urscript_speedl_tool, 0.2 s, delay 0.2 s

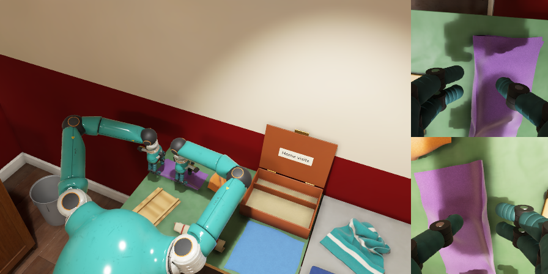R -82 1259 1139, 9 98 18, -52 20 -83, 33, tips 0 -26 146, 12 24 146, -12 25 147. L -211 1257 1201, 10 98 19, 42 -22 88, 34, tips 0 26 146, 12 -24 147, -12 -25 147. Base. Camera 1336, 0 66 75, 100 0 0

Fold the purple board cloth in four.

speedl(in_tool([-0.024, -0.024, -0.033, -0.34, 0.08, 0.56]), a=5) # right
rq_move(187) # right
set_thumb([0.000, 0.000, 0.000]) # right
set_index([0.000, 0.000, 0.000]) # right
set_middle([0.000, 0.000, 0.000]) # right
speedl(in_tool([0.038, 0.012, -0.059, 0.36, 0.00, 0.00]), a=5) # left
rq_move(187) # left
set_thumb([0.000, 0.000, 0.000]) # left
set_index([0.000, 0.000, 0.000]) # left
set_middle([0.000, 0.000, 0.000]) # left
set_base([0.000, 0.000, 0.00])
